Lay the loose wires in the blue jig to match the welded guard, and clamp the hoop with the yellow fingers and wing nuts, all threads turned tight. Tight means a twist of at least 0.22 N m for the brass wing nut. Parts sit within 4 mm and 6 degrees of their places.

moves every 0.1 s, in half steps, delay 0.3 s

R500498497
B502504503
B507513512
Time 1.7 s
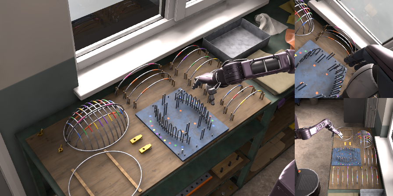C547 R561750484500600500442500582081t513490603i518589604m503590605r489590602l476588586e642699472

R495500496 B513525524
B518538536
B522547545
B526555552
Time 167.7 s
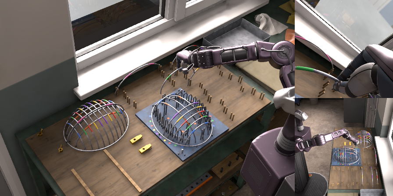C547 R540764528489597521452477584000t513531605i514544606m505537556r492535550l482534545e622713496

R501560496e486526507
R503528497
R501510496
R500500497
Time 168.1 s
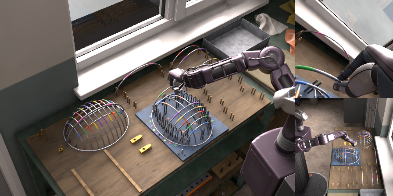C547 R536780522489597519452478585000t513531605i514544606m505537556r492535550l482534545e616720497

hold
hold
hold
hold
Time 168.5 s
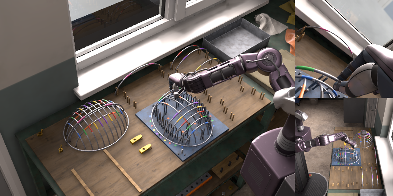C547 R536782522489597519452478585000t513531605i514544606m505537556r492535550l482534545e616720497

R501498498
hold
hold
hold
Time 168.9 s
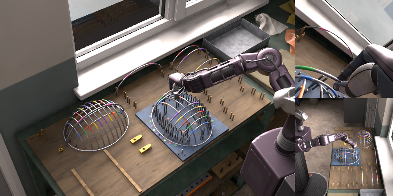C547 R536782522489597519452478585000t513531605i514544606m505537556r492535550l482534545e616720497

R503498500504492501500e515510513
R507498501506484502500e528518523
R507498501505486504500
hold
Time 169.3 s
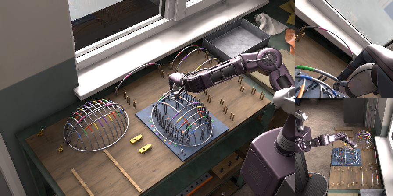C547 R536782522489597520452478585000t513531605i514544606m505537556r492535550l482534545e617721498

hold
hold
hold
R500516500
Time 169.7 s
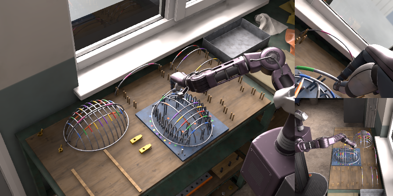C547 R537782522486597521446474580000t513531605i514544606m505537556r492535550l482534545e620722501

R500530500
R500536500
R500530500
R503524500
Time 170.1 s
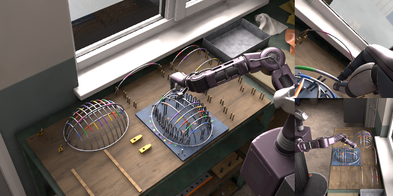C547 R537784522486597521446474580000t513531605i514544606m505537556r492535550l482534545e620724501

R506518502
R507514504
R504512501e505516507
R501510498e504522508
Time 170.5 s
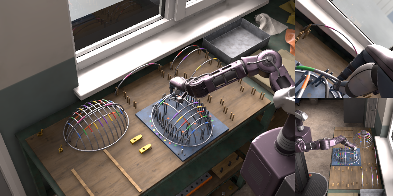C547 R537790523486597521446474580000t513531605i514544606m505537556r492535550l482534545e619728502

R500506497e504522508
R500504497
hold
hold
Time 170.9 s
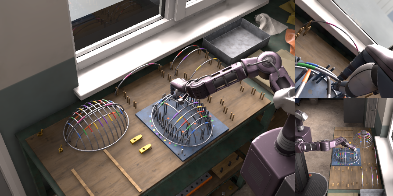C547 R538792524486597521446474580000t513531605i514544606m505537556r492535550l482534545e621731504

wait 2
Rt502506498i501496499
Rt500502500i500499500
Rt500499500i500501500
Rt500497500i500503500
R500498497t500495499i499505500
R500494497t500493499i498513500m500500503r500499502l500499502
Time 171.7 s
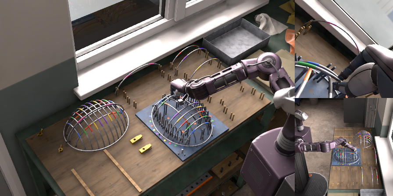C547 R538793523486597521446474580000t513531605i514545606m505537556r492535550l482534545e621732504

R501472496t499495500i498514500m500500504r500498503l500499503
R501448496t499500500i499505498m500500505l500500503
R501434496i500499499m500500502r500499502l500500502
R501440496m500500502r500500502
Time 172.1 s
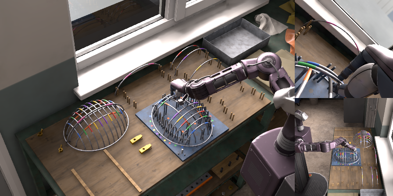C547 R538792523486597521446474580006t513525604i513551607m505537558r492535551l482534546e621731504

R498460496l500500501
Rr500501502l501499502
hold
Rr500500501
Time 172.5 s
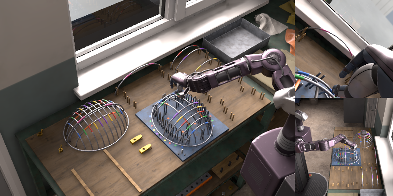C547 R539781523486597521446474580006t512526604i513553605m506536561r492533554l481534548e623725503

hold
hold
B501500501
B504501510
B510502527
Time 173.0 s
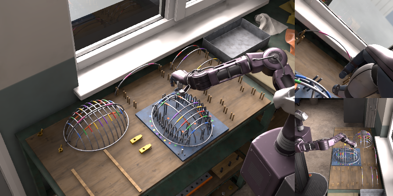C547 R538780523486597521446474580006t512526604i513553605m506537562r492534555l482533550e623725503

B517503545
B522504558
B524505563
B523505560
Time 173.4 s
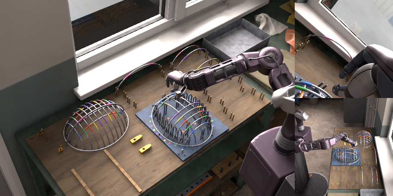C547 R529779520484597520441474576006t512526604i513553605m506537562r492534555l482533550e614725506

B520504551
B513502535
B506501517
R505496497
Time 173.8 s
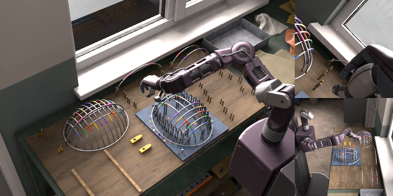C547 R503780511481597517429475565006t512526604i513553605m506537562r492534555l482533550e591725511

Re498494496
hold
hold
hold
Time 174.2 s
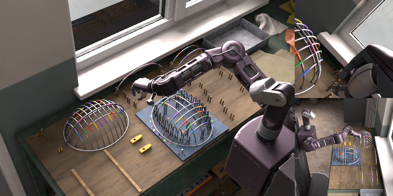C547 R500779509480597517427474563006t512526604i513553605m506537562r492534555l482533550e587724512

hold
hold
R514498517500502500500
R528500541500504500500
R547500572498506499500
